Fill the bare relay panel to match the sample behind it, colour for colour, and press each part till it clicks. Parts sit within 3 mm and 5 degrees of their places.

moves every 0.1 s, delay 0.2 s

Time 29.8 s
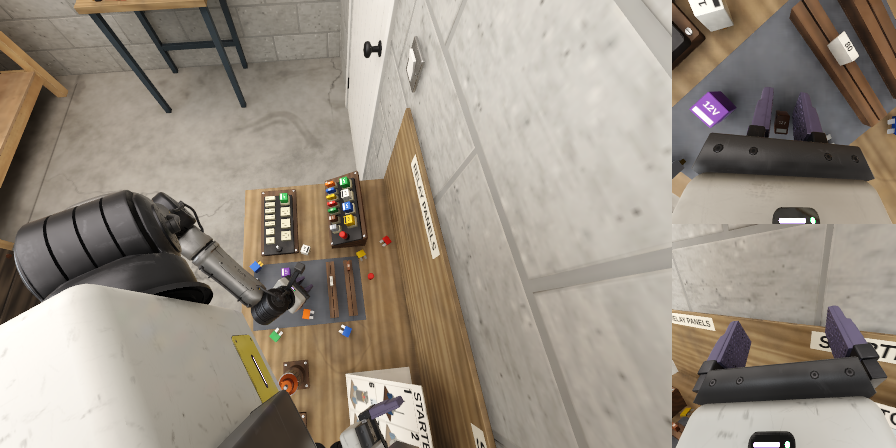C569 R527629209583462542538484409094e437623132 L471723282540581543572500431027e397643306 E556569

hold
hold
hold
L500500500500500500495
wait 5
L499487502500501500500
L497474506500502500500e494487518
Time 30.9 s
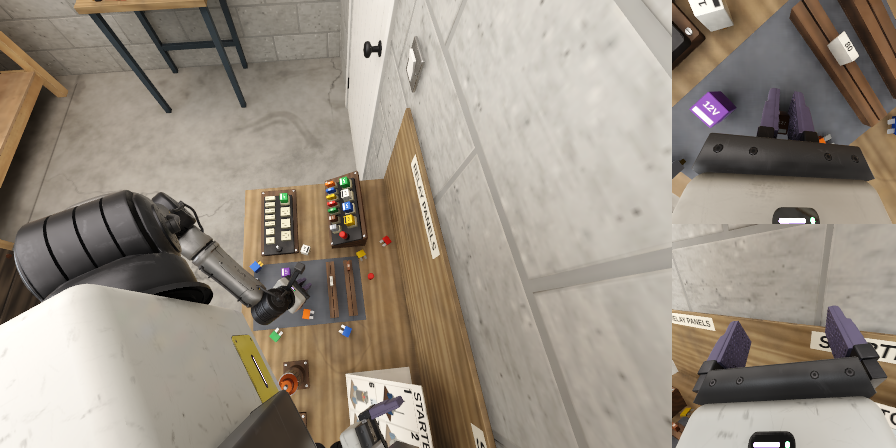C569 R527629209583462542538484409094e437623132 L471723282540581543572500431014e397643306 E556569

L490467518500507500500
L484467530500513500500
L477473541500518501500
L473481548500521500500
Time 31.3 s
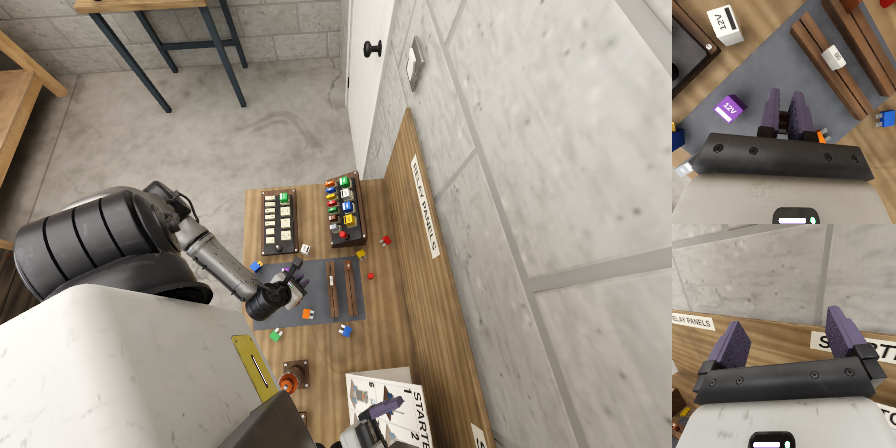C569 R527629209583462542538483409094e437623132 L469714285542581541569500428014e394638314 E556569

L471488551499523500500
L470493551499523500500
L471499548500522499500
L474505543500520499500
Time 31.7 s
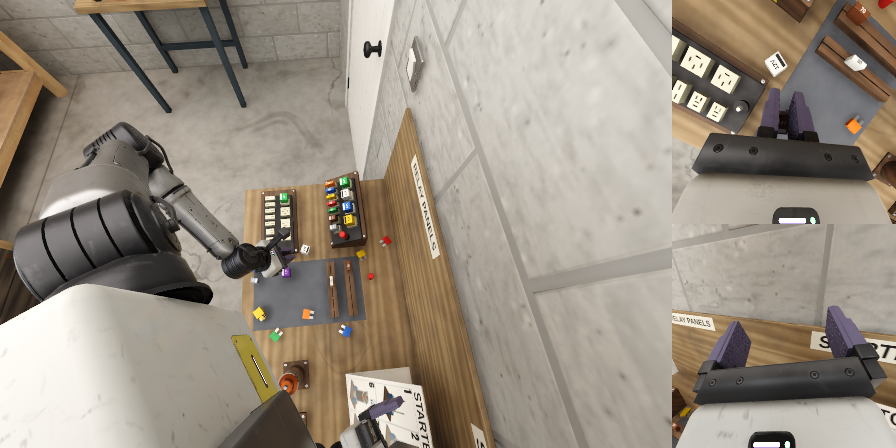C569 R527629209583462542538483409094e437623131 L456704307553581524541500409014e387607337 E556569

L478511536500517500500
L482515529500513500500
L489518517500508500500
L495518507
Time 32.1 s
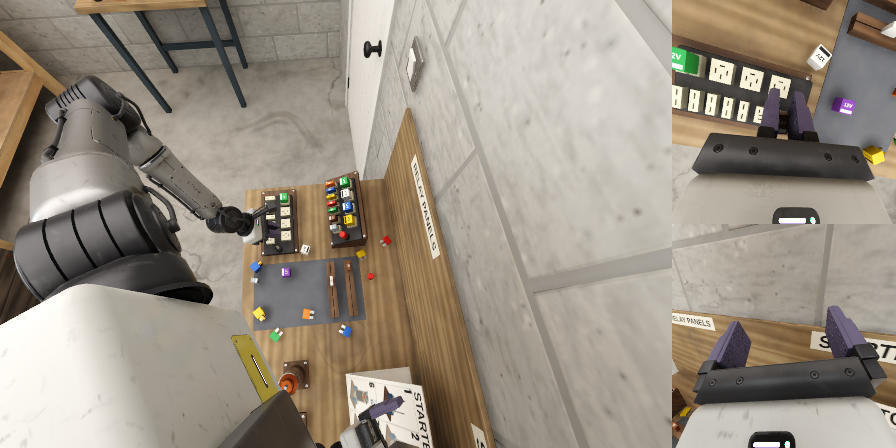C569 R527629209583462542538484409094e437623132 L446707325558581508514500401014e386597340 E556569

L499512501
L500506500
hold
hold
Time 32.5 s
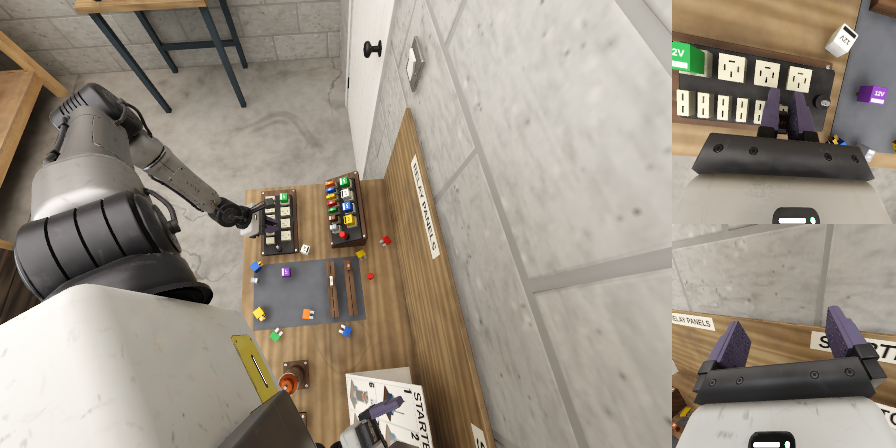C569 R527629209583462542538483409094e437623132 L444713328559581505509500400014e386601339 E556569

hold
L500501499
L501502499
L501503499
L500504500
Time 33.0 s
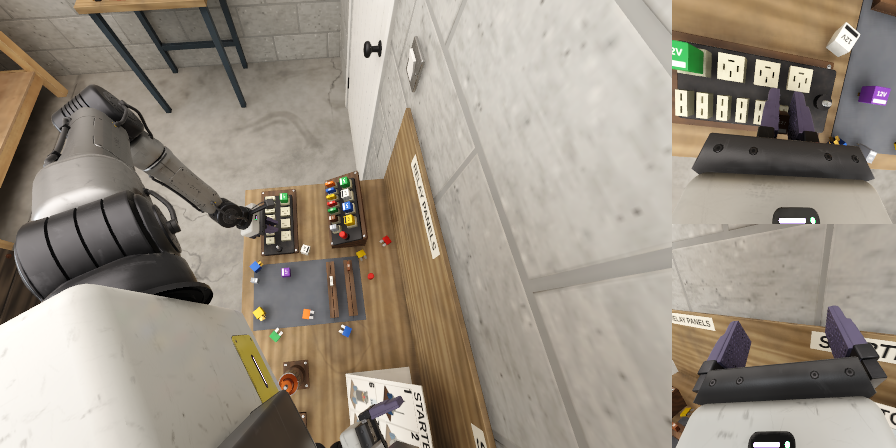C569 R527629209583462542538484409094e437623132 L444713328559581505509500400014e386601338 E556569

L500505500
L500505500
hold
hold
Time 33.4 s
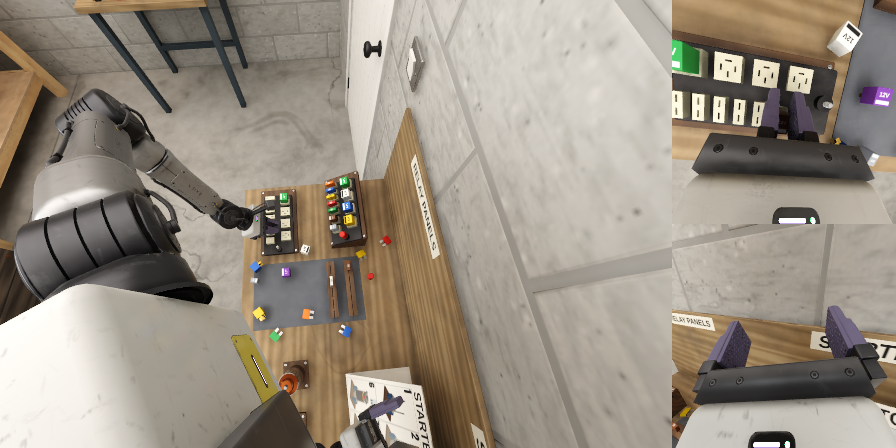C569 R527629209583462542538484409094e437623132 L444715328559581505510500400014e386603338 E556569

hold
L499505500
L499508500
L499510500
L499510500
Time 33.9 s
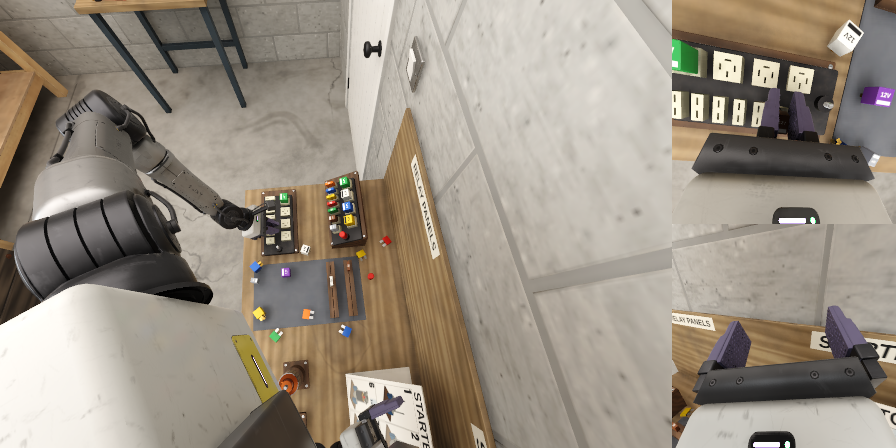C569 R527629209583462542538484409094e437623132 L444715328559581505509499400014e386603338 E556569

L499511500
L499512500
hold
L499509500
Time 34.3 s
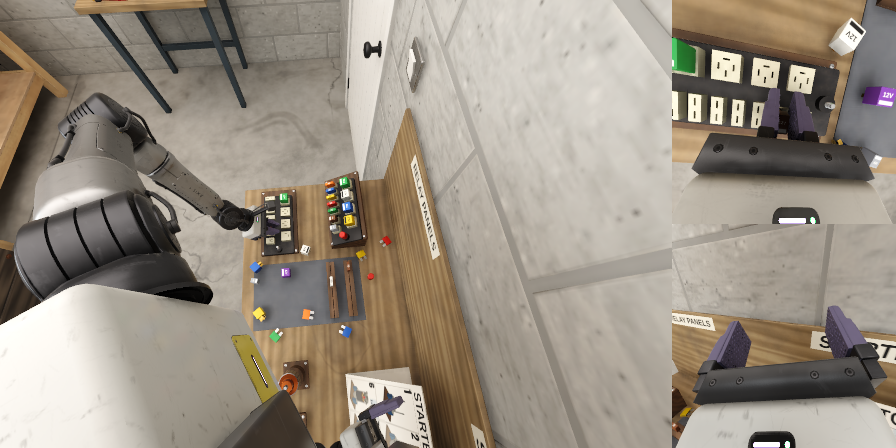C568 R533627210582462542539484409094e443621132 L448715328559581506510499401014e390603336 E556569

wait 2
L499506500
L499503500
L499500500
L499498500
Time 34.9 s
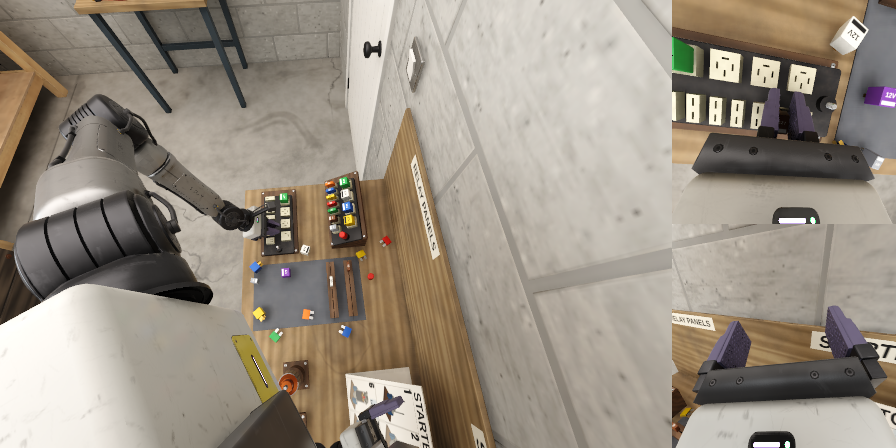C568 R533627210582462542539484409094e443621132 L448715328559581506511499401014e390603337 E556569

hold
hold
hold
L499499500500500500510
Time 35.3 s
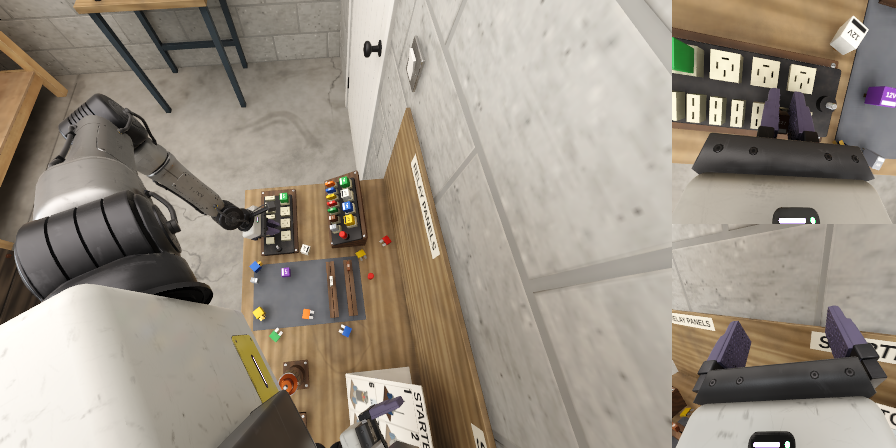C569 R527629209583462542538483409094e437623132 L444717328559581505509500400014e386605337 E556569

L499500500500500500507
hold
hold
hold
hold
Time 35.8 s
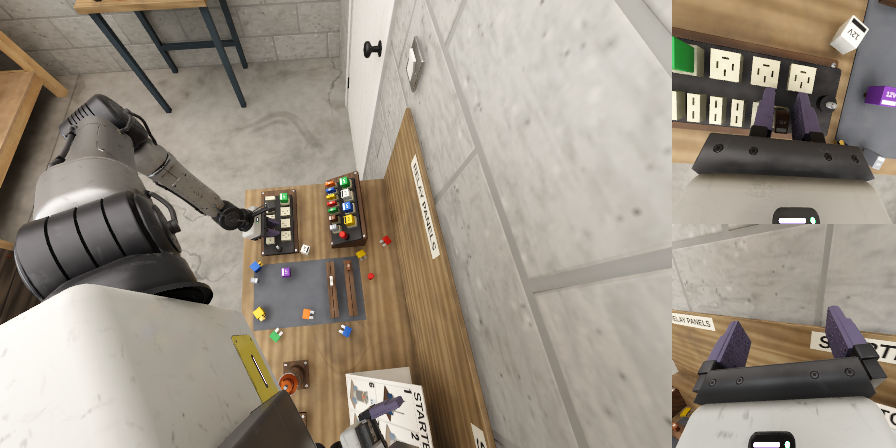C569 R527629209583462542538484409094e437623132 L444717328559581505509500400022e386605337 E556569

hold
hold
L504489497500502501500
L511478493500505501500
L525476486500510500500
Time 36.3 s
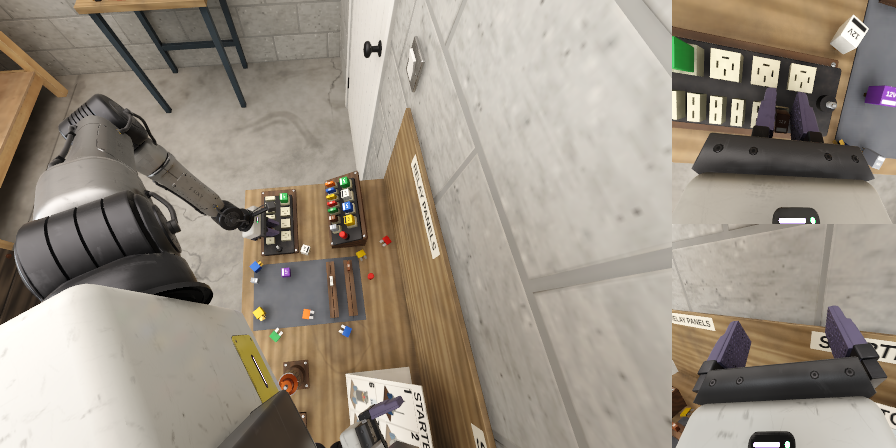C569 R527629209583462542538483409094e437623132 L444717328559581505509500400021e386605337 E556569

L538481476500515499518
L545490472500518500500
L545499473500519500500
L540507477500517500500
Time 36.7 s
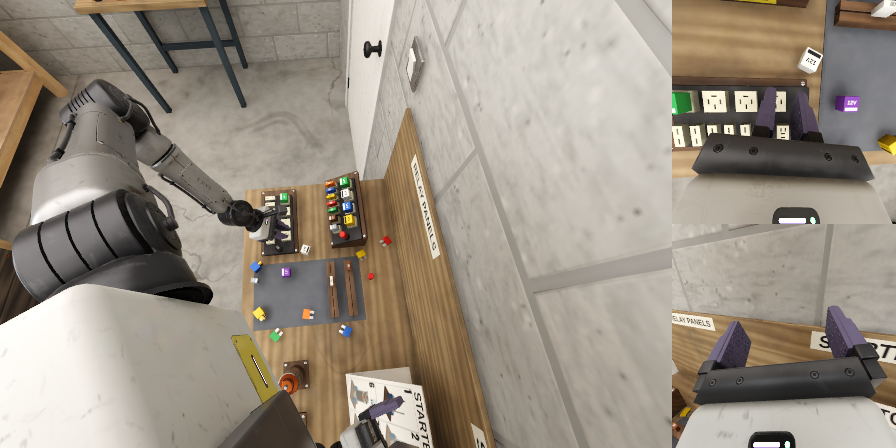C569 R527629209583462542538483409094e437623132 L458708319558581494489500401024e391601342 E556569

L531514481500513500500
L519518488500508500500
L508519494500504500500
L502513498
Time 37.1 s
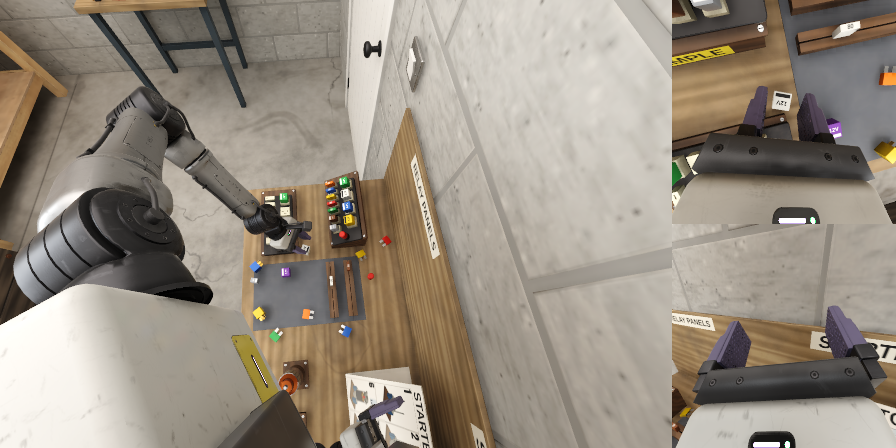C569 R527629209583462542538484409094e437623132 L472713311556581482470500405039e404610345 E556569

L500506500
hold
hold
hold
